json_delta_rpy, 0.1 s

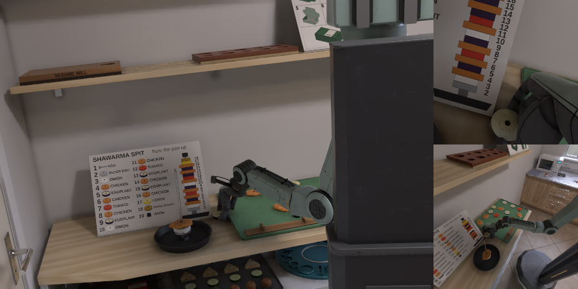R 520 457 889, -6 35 -93, 99 16 0, 31, tips 21 21 133, 22 90 134, 8 52 81, -13 49 73. Base. Camera -1034 226 1617, 95 13 -28, 11 -99 -9

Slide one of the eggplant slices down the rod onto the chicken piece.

{"arm": {"position": {"x": -1.9, "y": -0.4, "z": 17.1}, "grip": 0.14}}
